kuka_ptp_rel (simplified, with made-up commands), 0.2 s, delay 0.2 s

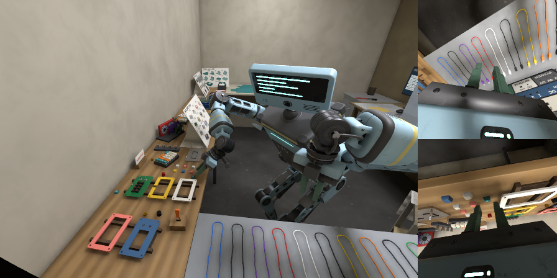R joints 150 15 -119 102 -111 77 -65, 611 -99 46, 58 -26 -77, 41 91 0, 28. L joints 19 121 41 104 125 -101 53, 433 383 252, -1 0 -100, -34 94 0, 26. Torso joints 241. Base. Camera 855 658 645, -33 -82 -46, -93 38 -1

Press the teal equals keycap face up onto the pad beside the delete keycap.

R: PTP_REL {A1 -0.85, A2 -1.98, A3 1.81, A4 -5.42, A5 5.71, A6 3.81, A7 2.37}
R: GRIP(24.8)
